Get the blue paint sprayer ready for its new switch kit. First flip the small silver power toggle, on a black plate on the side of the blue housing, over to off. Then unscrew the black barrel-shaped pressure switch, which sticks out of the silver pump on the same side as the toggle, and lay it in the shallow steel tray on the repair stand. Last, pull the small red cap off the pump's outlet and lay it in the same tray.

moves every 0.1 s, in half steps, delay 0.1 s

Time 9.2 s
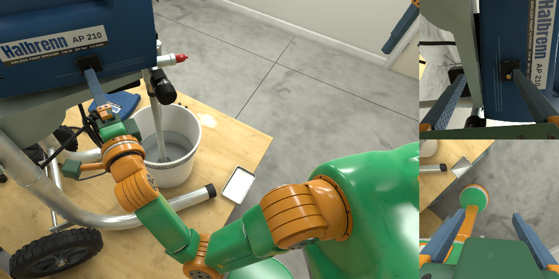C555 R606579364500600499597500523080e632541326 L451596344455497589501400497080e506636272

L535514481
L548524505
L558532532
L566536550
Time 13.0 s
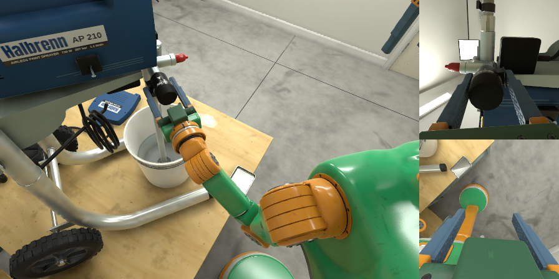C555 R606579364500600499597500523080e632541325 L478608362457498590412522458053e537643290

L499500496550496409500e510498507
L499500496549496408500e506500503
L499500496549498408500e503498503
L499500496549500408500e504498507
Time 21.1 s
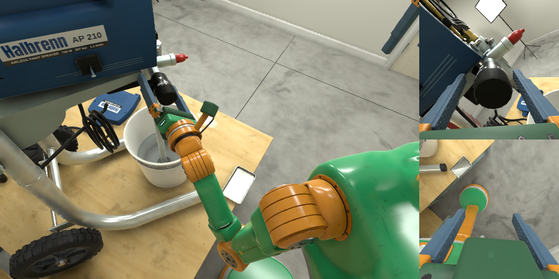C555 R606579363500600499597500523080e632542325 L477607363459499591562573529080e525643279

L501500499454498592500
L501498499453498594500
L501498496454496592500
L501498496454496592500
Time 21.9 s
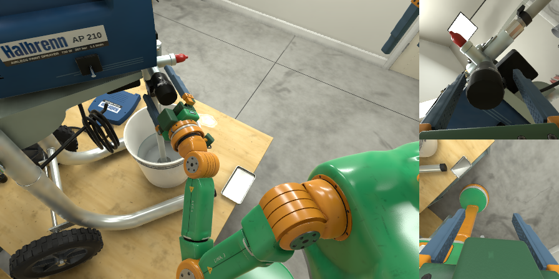C555 R606579364500600499597500523080e632541326 L477608363456497590434569470080e505633264

L503498497454496592500e457456483
L503498497457496587500
L503498497475496554500
L503500497492498517500
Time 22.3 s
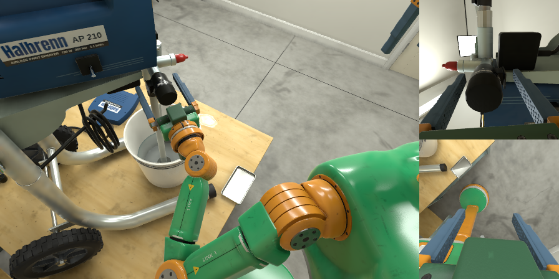C555 R606579364500600499597500523080e632541326 L477608363456495590410503456080e496624260

hold
hold
L501498499501500499460
L501498499500500500460
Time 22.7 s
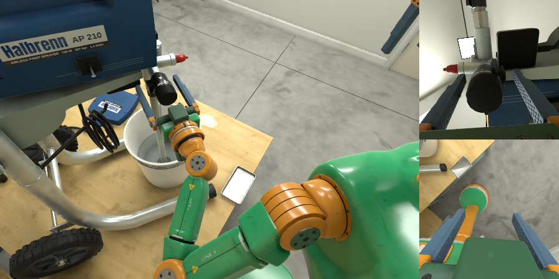C555 R606579364500600499597500523080e632541326 L477608363456495589410500456078e496624260

L501498499500500500460
L500498497500500500490
L499500496504500493490
L500500497521502462490e517520505
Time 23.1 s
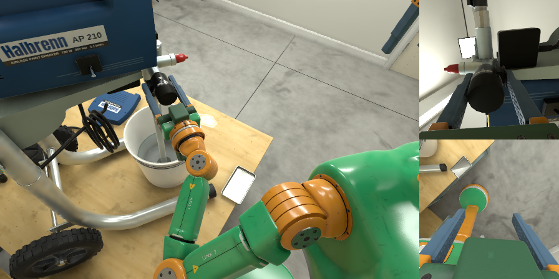C555 R606579364500600499597500523080e632541325 L477608363456495590410501456053e495623260

L500502497539504426500
L500502497550504409500
L501502496551506408500e550546518
L503500497551506408500
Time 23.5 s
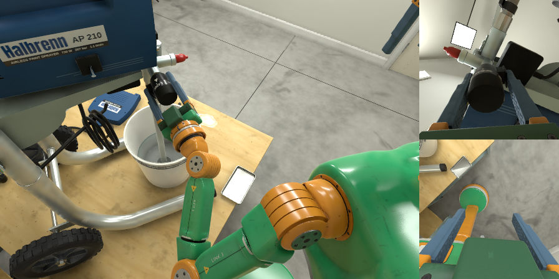C555 R607579364500600499597500523080e632541325 L478608363455496589426557465053e502631263

L503500497551506410500
L503498497550506415500
L503496497549504419500e548524525
L503494497547504426500
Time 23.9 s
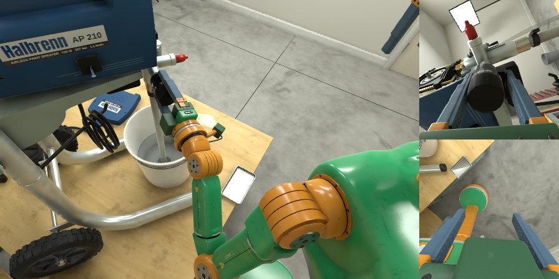C555 R606579364500600499597500523080e632542325 L478608364455498589480598492053e512638268

L503494497545504432500
L503492497543502433500
L503492497543502436500
L503492497542500437500
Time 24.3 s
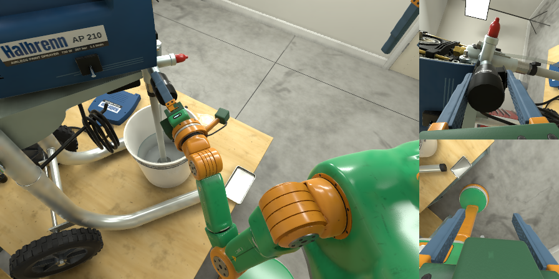C555 R606579364500600499597500523080e632541325 L479608364456499590535592518053e521642274

L503490497540500439500e544508535
L501490496539498440500e541506535
L501490496538498442500
L501490496538498444500
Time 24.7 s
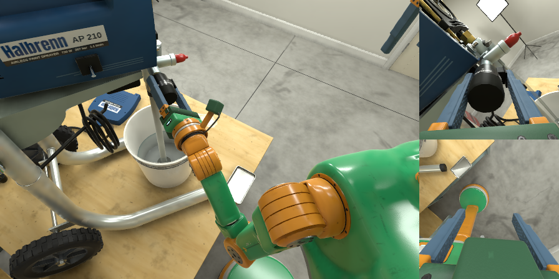C555 R606579364500600499597500523080e632541325 L479607364457498590573558535053e528644280

L501488496536496443500
L501488496536496443500
L500490494533496446500
L499490496522496466500
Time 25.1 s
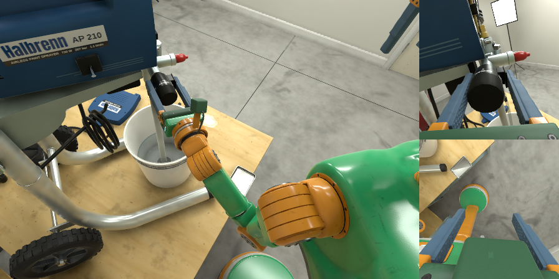C555 R606579364500600499597500523080e632541325 L480606364458497591590511542053e536643288

L499492496510494490500
hold
hold
L499494496503494503527
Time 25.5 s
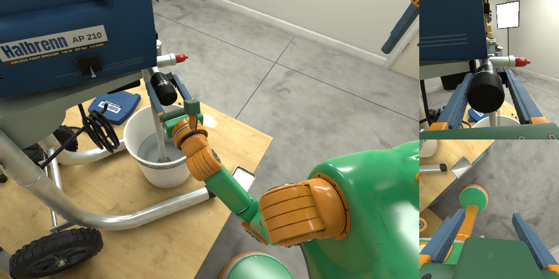C555 R606579364500600499597500523080e632541325 L479606364458497591591499542053e538642291

hold
hold
L501502499
L500502500497498506500
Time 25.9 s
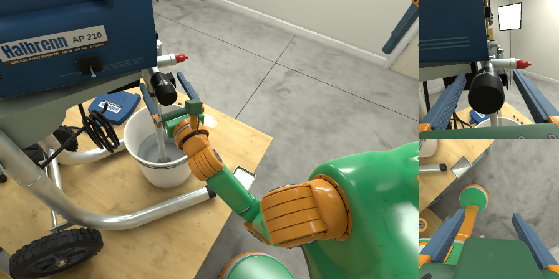C555 R606579363500600499597500523080e632541325 L479605364456495590590500544080e539642292

L499500499481498540500
L500500497463496575500e457512450
L501500496456496591500
L501500496454498592500
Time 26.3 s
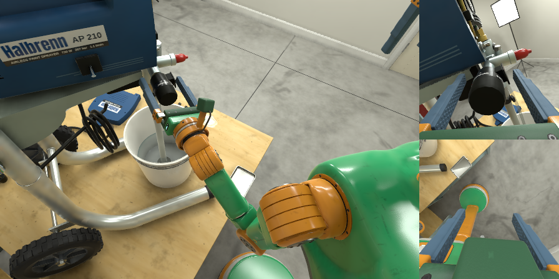C555 R606579364500600499597500523080e632542326 L479606364456494590581540543080e535643287

L501500499454498592500
L503500500453498594500
L503500500453498594500e437482450
L501500499454498592500
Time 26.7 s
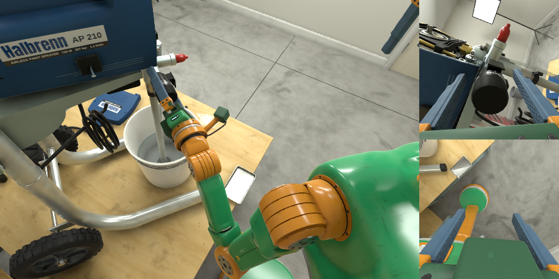C555 R606579364500600499597500523080e632542326 L479606364458494591530593520080e523643275

L501500499454496592500
L503500497454496592500e443468464
L503500497454498592500
L501502499454498592500
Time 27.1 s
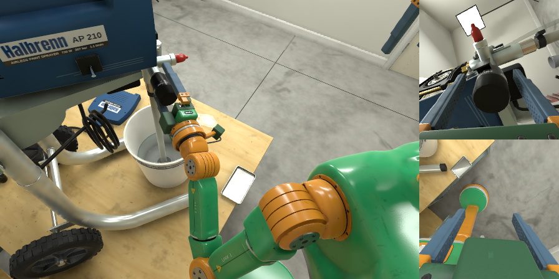C555 R606579364500600499597500523080e632541326 L480607364460495592461591488080e510637266

L503502500454496592500
L503500500454496592500
L504500499454496592500e448444488
L503500497457496587500
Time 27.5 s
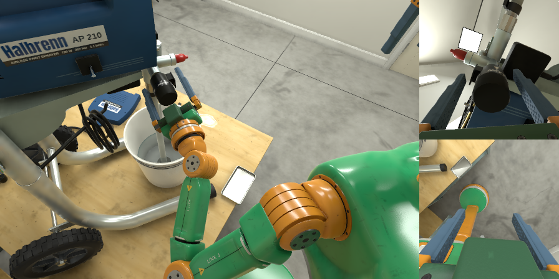C555 R606579364500600499597500523080e632541326 L479607364461497592414536465080e499628262

L501500499474498553500
L501500499492498517500
hold
hold
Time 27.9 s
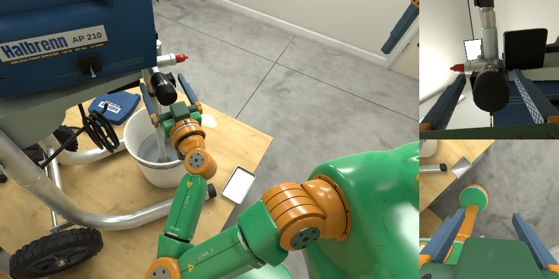C555 R606579364500600499597500523080e632541326 L479608364460498592408500460080e493620260

hold
hold
L501498499500500500460
L501498499500500500460
L503500497500500500460
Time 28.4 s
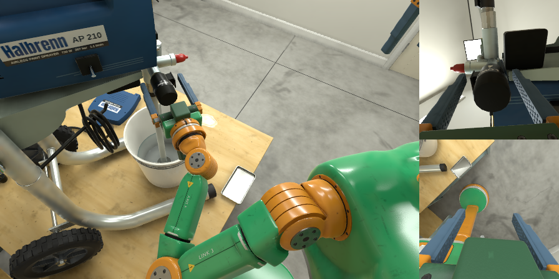C555 R606579364500600499597500523080e632541326 L480608364460498592408500460067e493621261

L503498497500500500490
L501498496506500486490
L501496496519502460490
L501494496528502440500
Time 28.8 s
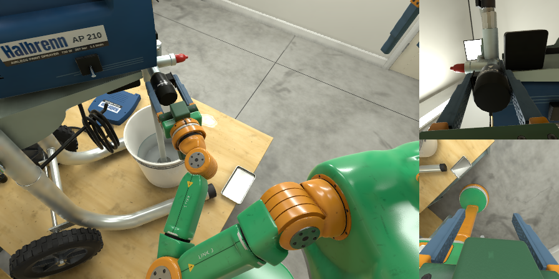C555 R606579364500600499597500523080e632541325 L480608364460498592408505460053e494621260

L500494494532502433500
L499494496532502430500e526528511
L497494494532502430500
L497494494533500429500
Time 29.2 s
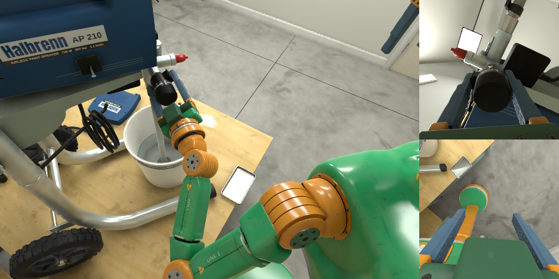C555 R606579364500600499597500523080e632541325 L480607364461498592422554468053e500628262

L496494493535500425500e530530521
L496496493536500420500e529528525
L494496492535500416500
L494496492536500412500
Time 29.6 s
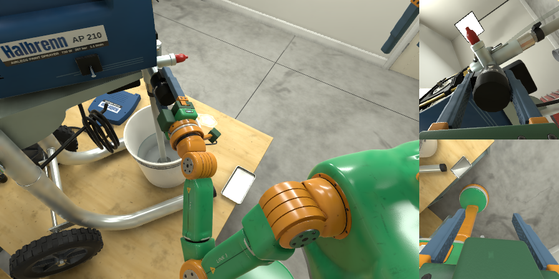C555 R606579364500600499597500523080e632541325 L479606364462496592464593489053e507635264

L494498492540500405500
L494498492541500401500
L494500492541502398500e542518555
L496502493540504399500e537512553
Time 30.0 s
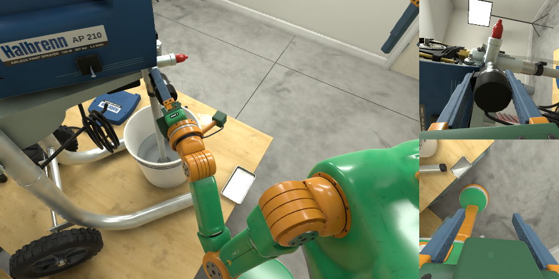C555 R606579364500600499597500523080e632541325 L478606364460495592531593519053e519641272

L496502493541506398500e539508558
L497504494543506396500e540502562
L499504493543506399500
L500504494533506423500
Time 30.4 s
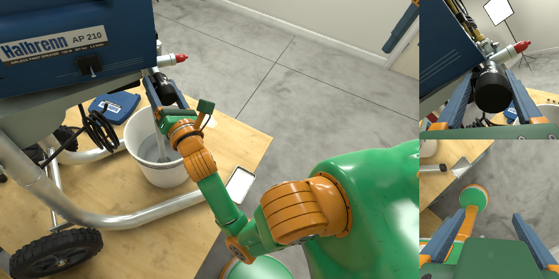C555 R607579364500600499597500523080e632541325 L478606364458496591584537540053e530643283

L501504496517506460500
L501502496
hold
hold
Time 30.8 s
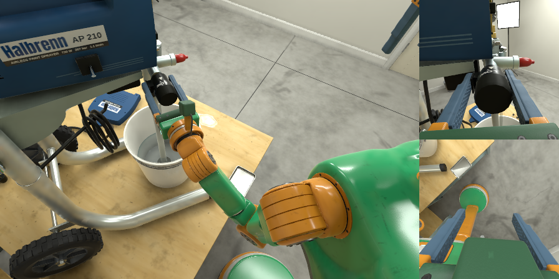C555 R607579364500600499597500523080e632541325 L477606363458497591591500542053e535643290

R499500496 L501502496497504500527
hold
L501500496
hold
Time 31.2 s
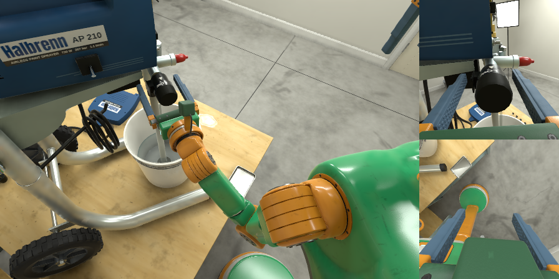C555 R606579363500600499597500523080e632541325 L477606363459498591591500541080e534643289

L501500501490502521500
L500500500471500558500
L500500497458498585500
L500500494456496594500e451500447
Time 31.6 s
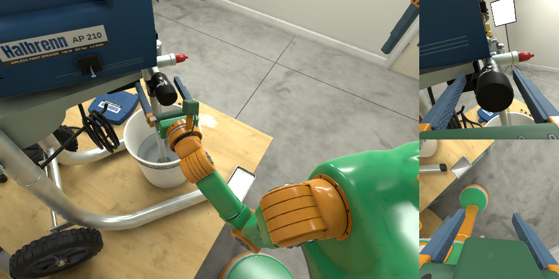C555 R606579364500600499597500523080e632541326 L477607363460498592589522540080e531643286

L501498496456498594500
L501498499453498594500
L501500499454496592500
L501500499454498592500
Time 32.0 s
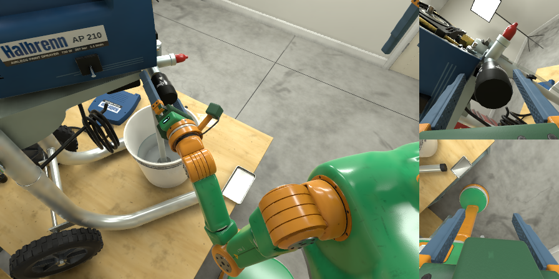C555 R606579363500600499597500523080e631542326 L477607363458499591548585523080e520642276

L501500499454498592500e449472458
L501500499454498592500
L503500497454496592500
L500498497454496592500
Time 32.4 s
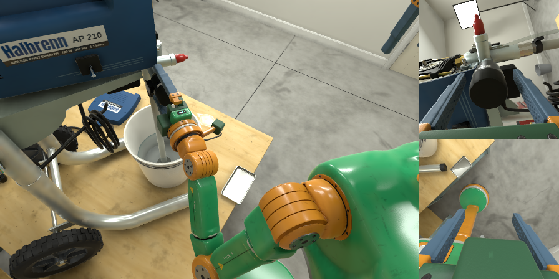C555 R606579364500600499597500523080e632541326 L477607363457498590479597492080e510637267

L501498499454496592500e452460475
L503500500454496592500
L501500499454496592500
L503498497453496591500
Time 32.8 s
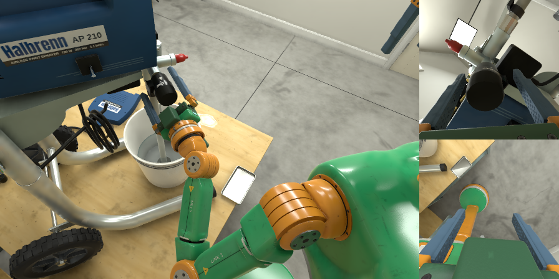C555 R606579364500600499597500523080e632541326 L477608363456497590423553464080e501630262

L504498499464498571500
L504498499483500534500
L501500499
hold
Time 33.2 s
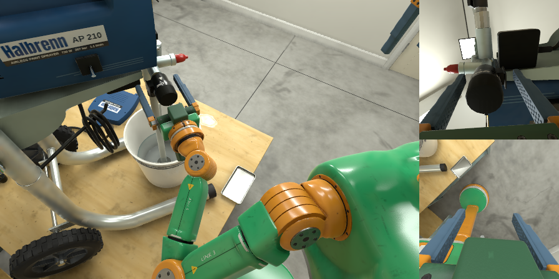C555 R606579364500600499597500523080e632541325 L477608363457496590410500457080e495623260

hold
L503498497500500500460
L503498497500500500460
L503500497500500500460
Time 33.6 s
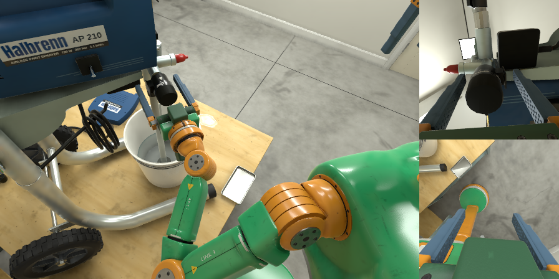C555 R606579364500600499597500523080e632541325 L477608363457496590410500457078e495623260

L501500499501500499460
L500500497501498499490
L500500497500498500490
L500502497511500480490e504508501
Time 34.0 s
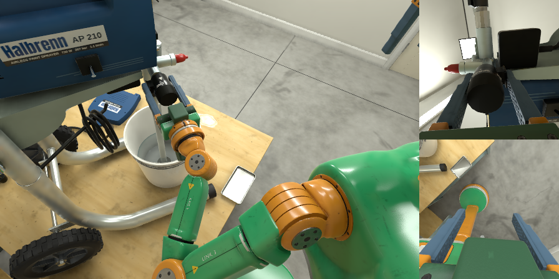C555 R606579364500600499597500523080e632541325 L477608363457496590410500457053e495623260

L500502497529502442500
L500504497543504416500
L501504499547504409500
L503502497547504406500
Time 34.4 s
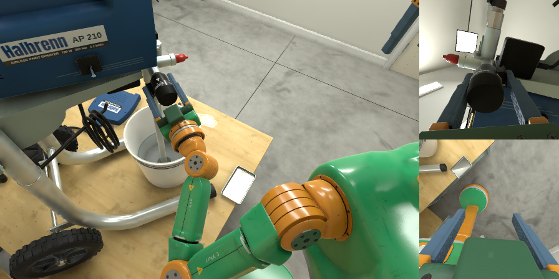C555 R606579364500600499597500523080e631542326 L477608363456496590417539461053e499628262

L503502497549504408500e548538522
L504500499549504410500
L504498499546504413500
L504496499543504422500
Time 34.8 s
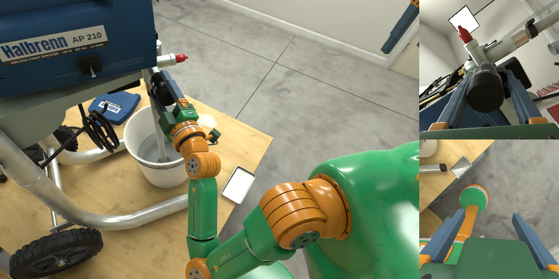C555 R606579364500600499597500523080e632542326 L478608364456497590465593486053e510637266

L504496499542504426500
L504494499539504429500e537516528
L504494499538504433500
L504492499538502436500
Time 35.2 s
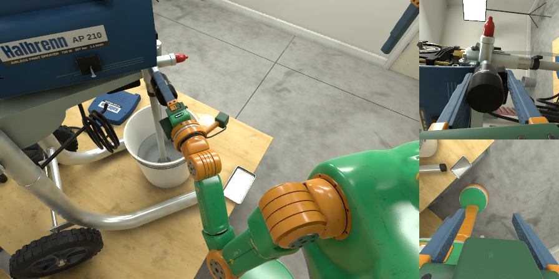C555 R606579364500600499597500523080e632541325 L479608364457498590522597513053e520642273

L503492497536502437500
L503492497536502437500e534506534
L503490497535502439500e531502534
L503490497535502442500e533500538
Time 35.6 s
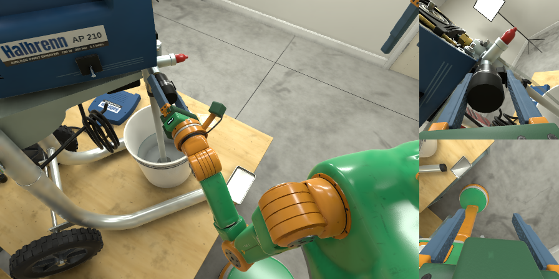C555 R606579364500600499597500523080e632541325 L479608364457498590565568532053e528644279

L503490497535500442500e534498539
L503490497535500442500
L501490496535500442500
L501490496526500456500
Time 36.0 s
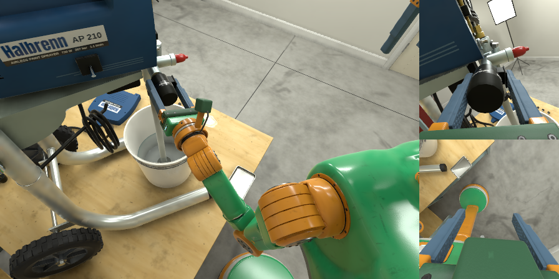C555 R606579364500600499597500523080e632541325 L480607364458498591588523541053e535643287

L500492497514498480500
L500492497506498497500
hold
hold
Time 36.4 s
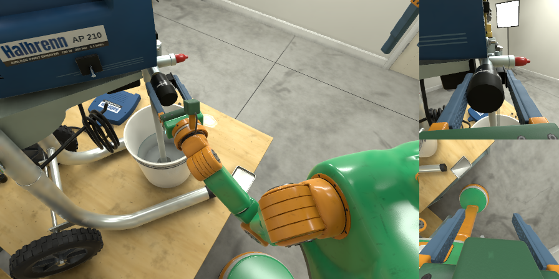C555 R606579364500600499597500523080e632541325 L480606364458497591591499542053e538642291

L500492497503498503527
hold
hold
L501502499
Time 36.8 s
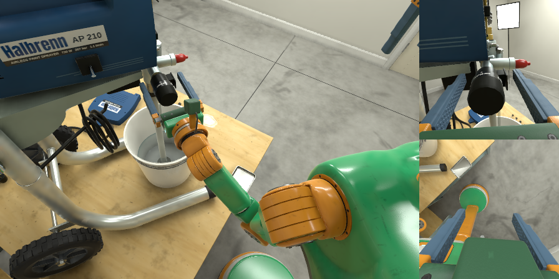C555 R606579363500600499597500523080e632541325 L479605364458496591591500542080e538642291

L501504499490498521500
L499502499471498558500
L500500497458498585500
L501500496453498594500e443504441
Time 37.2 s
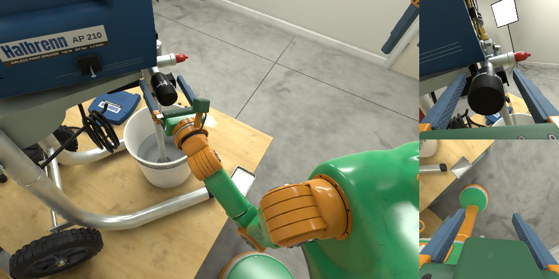C555 R606579364500600499597500523080e632542326 L479606364458496590586531542080e535643288

L501500496453498594500
L501500499454500592500
L500500500456500594500
L501500499454498592500
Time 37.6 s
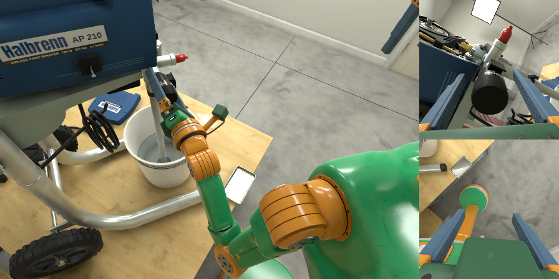C555 R606579364500600499597500523080e632542325 L480606364459496591539589522080e523643276

L501500499454498592500e442472460
L501500499454498592500
L503500497454498592500
L503500497454498592500e445460471
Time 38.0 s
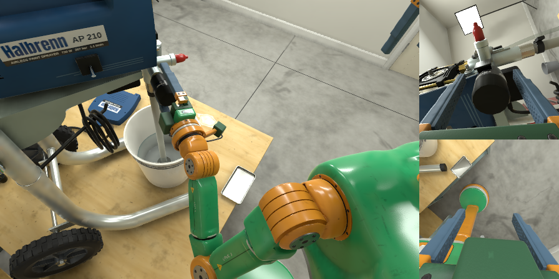C555 R606579364500600499597500523080e632541326 L479607364460497592470595490080e511637267

L501500499454498592500
L501500499454498592500
L503500500454498592500e452450486
L503500500454496592500
